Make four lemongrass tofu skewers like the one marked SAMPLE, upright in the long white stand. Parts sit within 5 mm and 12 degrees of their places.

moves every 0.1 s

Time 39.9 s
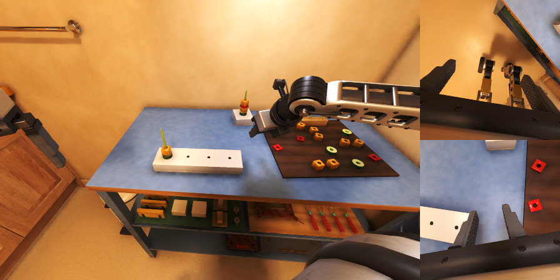C540 R542583356483583553595500530041e615532292 L424553291500600500590500545110e383513233

R542524518505493502500
R541523518504494501500
R535520515503495501500e506501483
R525516511
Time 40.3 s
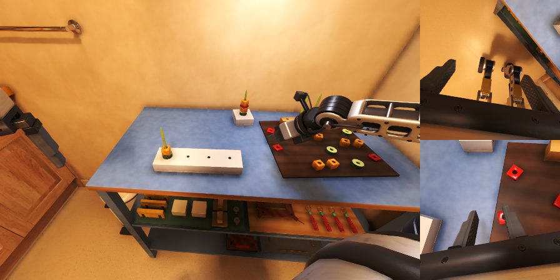C540 R560593363476579556592500539041e620531281 L424553291500600500590500545110e383512233

R515511506
R506505502
hold
hold
hold
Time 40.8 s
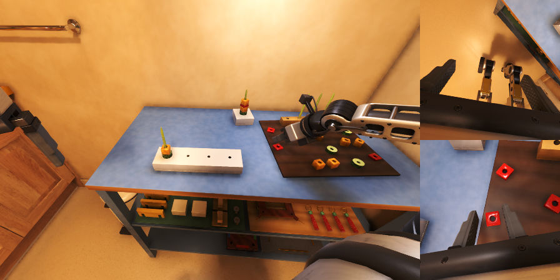C540 R564595365475579556592500540041e621530280 L424552291500600500590500545110e383512233

hold
R499499500
hold
hold
hold
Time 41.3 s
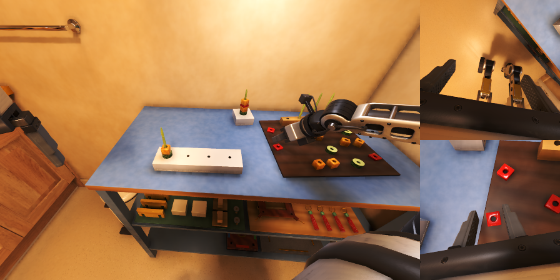C540 R564595365475579556592500540041e621531280 L424552291500600500590500545110e383512233

R500509501500503500495
R500518501500505500500
R500520500
R500517500500501500500
